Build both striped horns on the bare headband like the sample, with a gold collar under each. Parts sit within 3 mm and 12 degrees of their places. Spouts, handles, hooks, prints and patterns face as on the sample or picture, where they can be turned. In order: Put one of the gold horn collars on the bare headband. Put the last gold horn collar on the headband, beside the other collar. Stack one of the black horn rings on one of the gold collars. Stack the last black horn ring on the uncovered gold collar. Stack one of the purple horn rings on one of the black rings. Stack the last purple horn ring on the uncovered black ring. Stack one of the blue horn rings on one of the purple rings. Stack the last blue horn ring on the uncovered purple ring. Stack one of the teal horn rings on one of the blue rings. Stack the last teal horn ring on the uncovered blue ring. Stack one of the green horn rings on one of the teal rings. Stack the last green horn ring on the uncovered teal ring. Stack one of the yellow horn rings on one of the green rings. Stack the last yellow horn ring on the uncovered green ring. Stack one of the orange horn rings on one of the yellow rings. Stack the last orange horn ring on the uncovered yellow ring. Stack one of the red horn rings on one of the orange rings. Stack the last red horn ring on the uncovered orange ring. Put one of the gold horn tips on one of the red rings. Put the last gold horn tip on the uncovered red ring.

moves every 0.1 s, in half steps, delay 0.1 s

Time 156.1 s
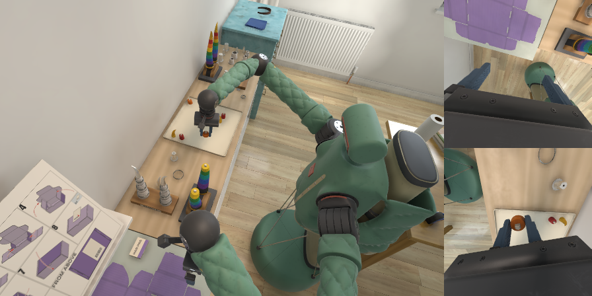C550 R502726455501600501400500504029e571690562 L500689304500600500523500597110e578691223

R505442385500520500500e436456413
R505442385500518500500e440454408
R506442389499518502500e447454406
R508444390497516501500e451458406
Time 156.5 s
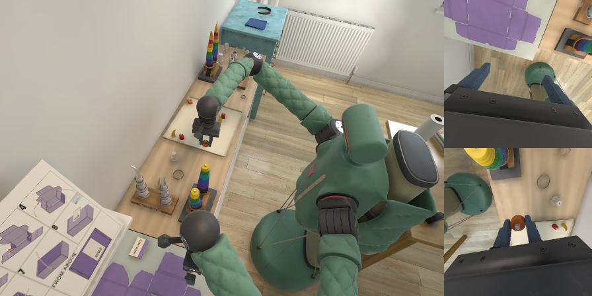C550 R502714430501600501402500518029e558679544 L500689304500600500523500597110e578690223

R508444390498514499500
R506456407500510500500
R505466421499506502500
R504484442
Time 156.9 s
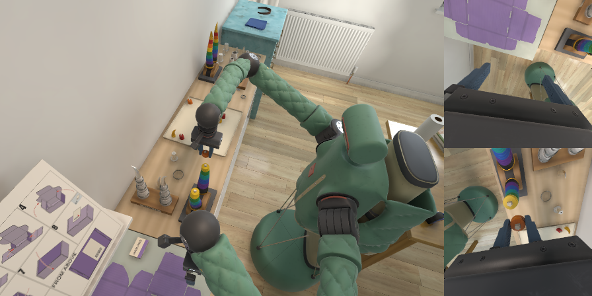C550 R502704408501600501404500527029e549669526 L500689304500600500523500597110e578690223

R503498463
R504510484
R504514495
hold
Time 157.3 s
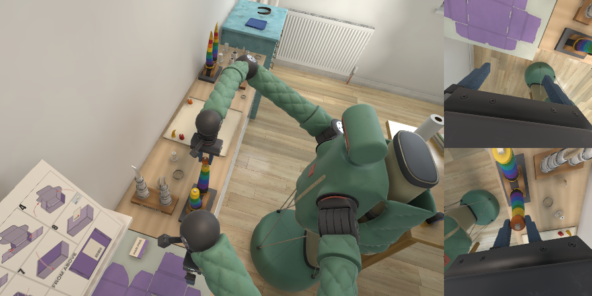C550 R502704401500600500404500528029e546668518 L500689304500600500523500597110e578690223

hold
R504498501
hold
hold
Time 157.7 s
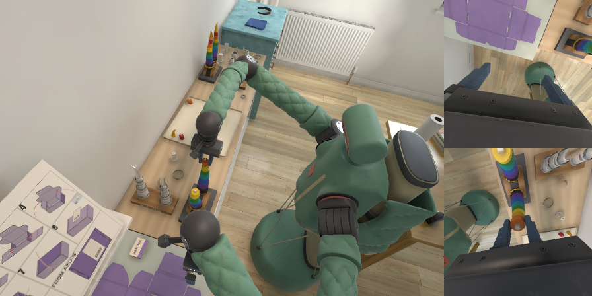C550 R502705401500600500404500527029e546668518 L500689304500600500523500597110e578690223

hold
hold
R503494503
hold
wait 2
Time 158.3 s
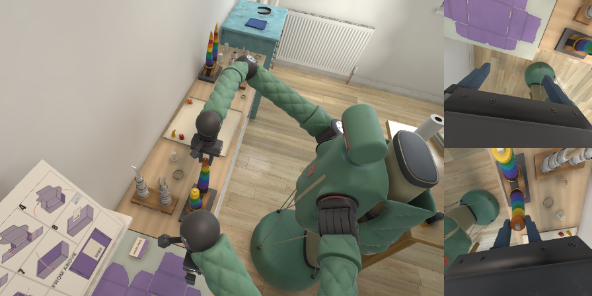C550 R502705401500600500404500527029e546668519 L500689304500600500523500597110e578690223

R502506501
R503514499
R503516499
R502512501
R503514503
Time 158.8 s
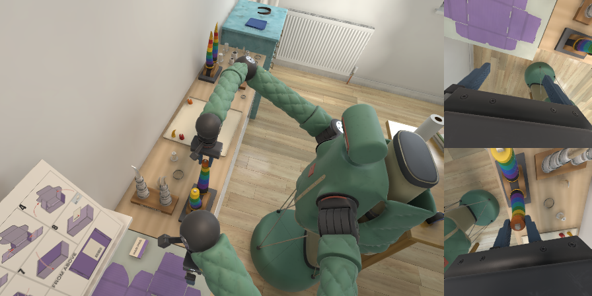C550 R502708401500600500404500527029e545670519 L500689304500600500523500597110e578690223

R503516503
R502516501
R502516501
R502514501
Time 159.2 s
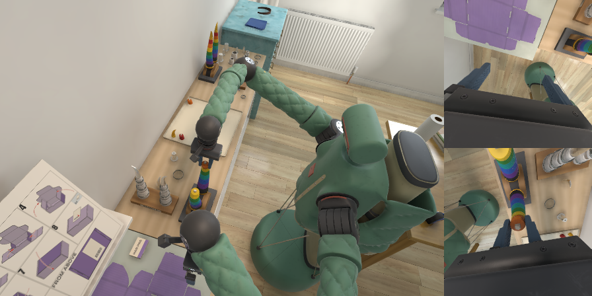C550 R502711401500600500404500527029e545671519 L500689304500600500523500597110e578690223

hold
R502504501
R502498501
R504496501
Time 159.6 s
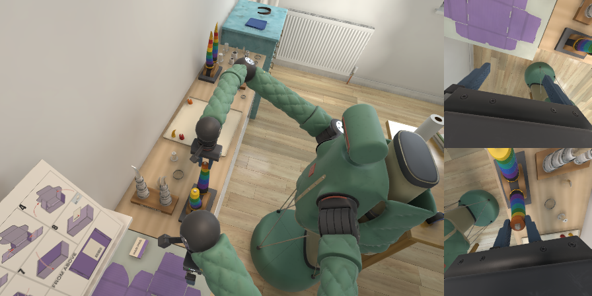C550 R502711401500600500404500527029e545672519 L500689304500600500523500597110e578690223

hold
hold
hold
hold
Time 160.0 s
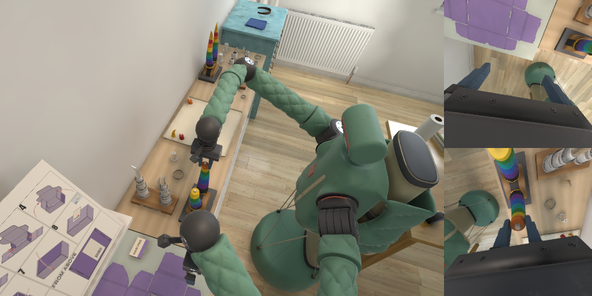C550 R502711401500600500404500527029e545672519 L500689304500600500523500597110e578690223

R502496501500500500516
hold
hold
hold
R503488503
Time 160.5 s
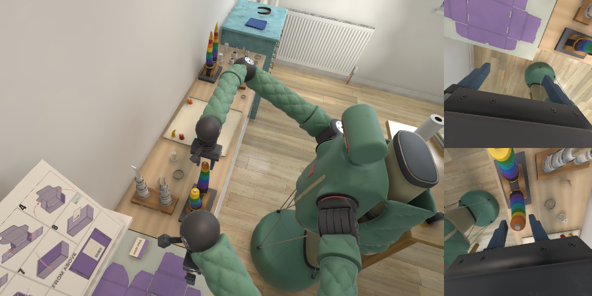C550 R502711401500600500404500527045e545672519 L500689304500600500523500597110e578690223

R503470503e500486487
R500458517
R495460543
R489478579500496500500
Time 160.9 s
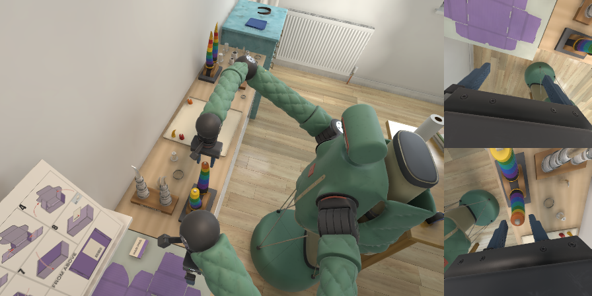C550 R502706402500600500404500528045e546668520 L500689304500600500523500597110e578690223

R482502608500492500500
R480524620500486500504
R479534624501476498500e533548580
R479538624501466498500e535552579
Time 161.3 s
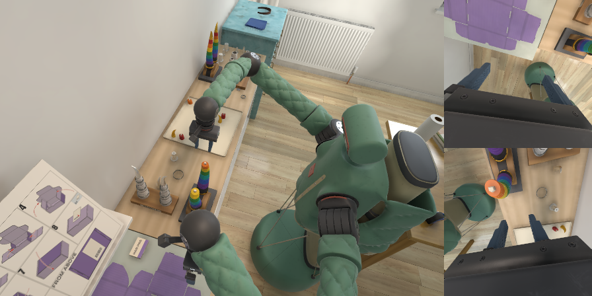C550 R499706422500600500402500522045e553673535 L500689304500600500523500597110e578690223

R480538620500460500500e536554572
R480540620501456503500e537556569
R479540622502456501500e540554566
R479540624500456500500e543550562
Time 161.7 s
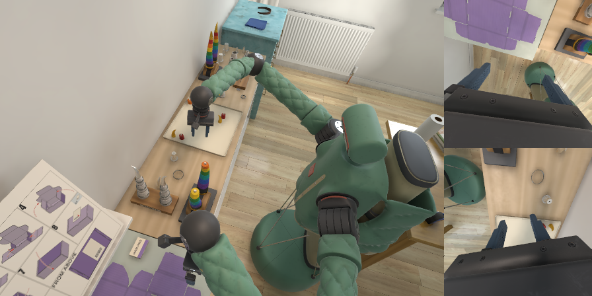C550 R494715448500600500400500494049e563684552 L500689304500600500523500597110e579690223

R479540624500458500500e544548556
R479538622500456500500e545544552
R479540624502456501500
R479538624502456501500
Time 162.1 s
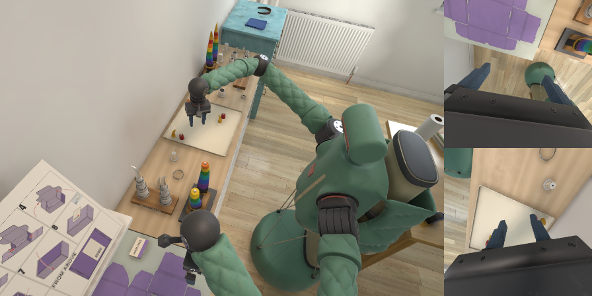C550 R490724474500600500407500463049e574693566 L500689304500600500523500597110e579691223

R479540622500456500500
R479540624500456500500
R479540622500456500500e540528531
R479538622502456501500e534522525
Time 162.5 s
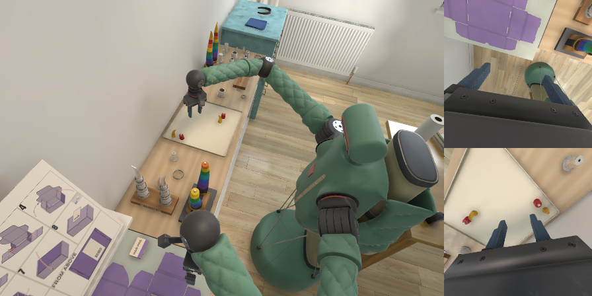C550 R485733501501600500424500435049e585702575 L500689304500600500523500597110e579691223

R479538622502458501500e529524521
R477540623499456502500e524526517
R477540622499456502500
R479540622502458501500
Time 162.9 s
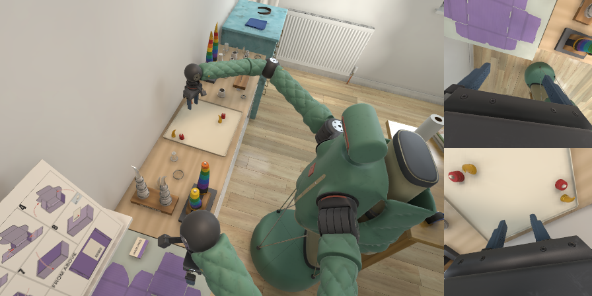C550 R481742527500600500449500414049e594706581 L500689304500600500523500597110e579691223

R479540622502460501500
R481542617500468500500
R482538604499478502500
R487536584501486503500e498510499
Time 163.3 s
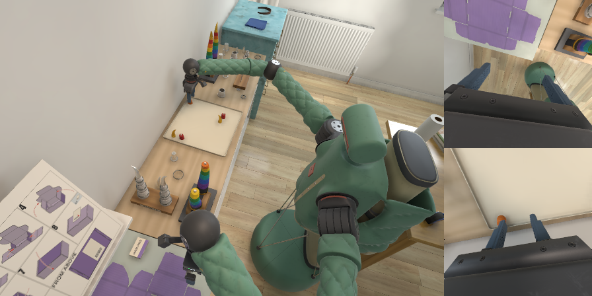C550 R476751552501600500474500403049e598711584 L500689304500600500523500597110e579691223

R492532559e491506497
R494526534e487512495
R498522512 Le495490502
R501518503500500500500e488512493 Le492498505
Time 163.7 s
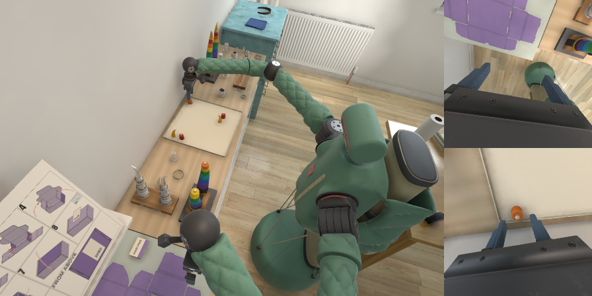C550 R474758566500600500481500402049e599713584 L500689304500600500523500597110e579690223

hold
R501492498
hold
hold
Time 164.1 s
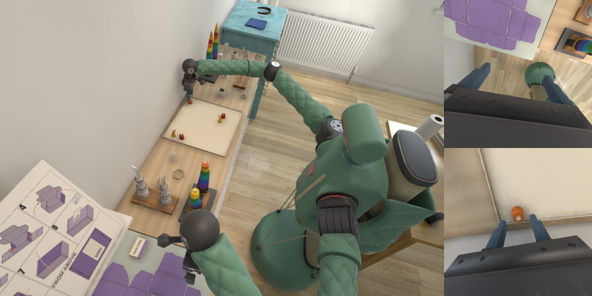C550 R474761566500600500481500402049e599714584 L500689304500600500523500597110e579691223

hold
hold
R500498500
R501498498
hold
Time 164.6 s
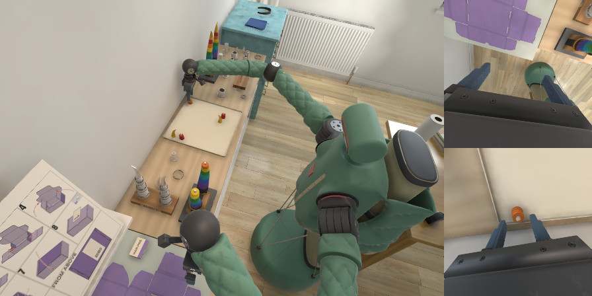C550 R474761566500600500480500402049e599714584 L500689304500600500523500597110e579691223

hold
hold
R503512503500498500500
R503526503500496500500
R503536503
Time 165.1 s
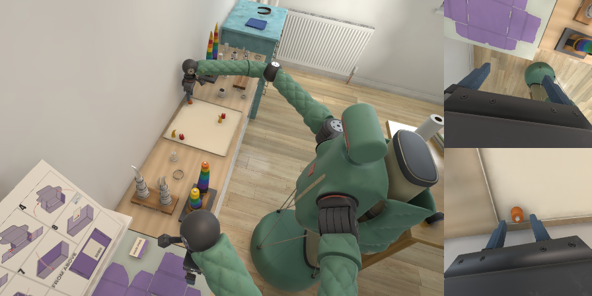C550 R474762566500600500481500402049e599714584 L500689304500600500523500597110e579691223

R504536501
R504530501
R502518501500500500460
R502506501500498500460
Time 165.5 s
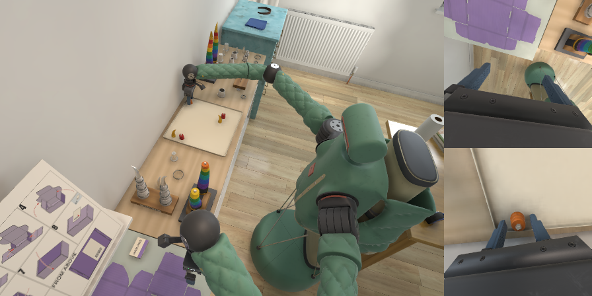C550 R474770566500600500482500402049e600717585 L500689304500600500523500597110e579691223

R502500501500500500460
R502496501500500500461
hold
hold
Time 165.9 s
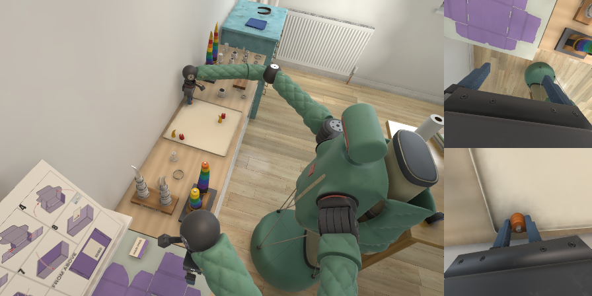C550 R474771566501600500483500402029e600718585 L500689304500600500523500597110e579691223

R502496501
R501480496
R502462488
R503448456499502502500
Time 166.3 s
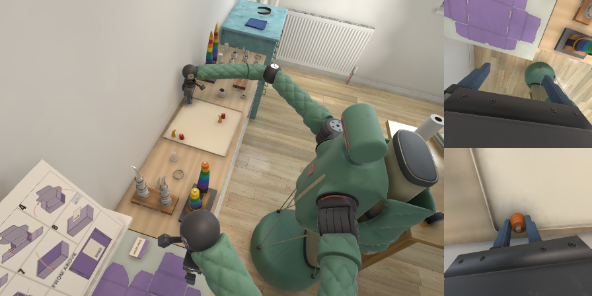C550 R474769566501600500483500401029e599717584 L500689304500600500523500597110e579691223

R502446424499508502500
R503448397500526500500e463482480
R502450382501544498500e458480474
R502452377500558500500e453480472
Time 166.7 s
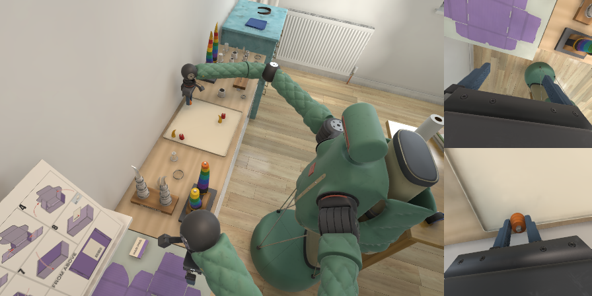C550 R474758548500600500470500405029e597714583 L500689304500600500523500597110e579690223

R503458380498566499500e451488470
R503452380498570499500
R504460376498572499500
R504454376500572500500
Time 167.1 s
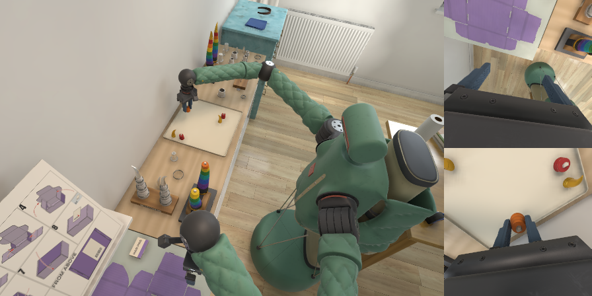C550 R474749522501600500429501430029e588709578 L500689304500600500523500597110e579691223

R506458379500574500500
R507456375499574502500e439478450
R510458378499572502500e444470450
R512456379498572499500
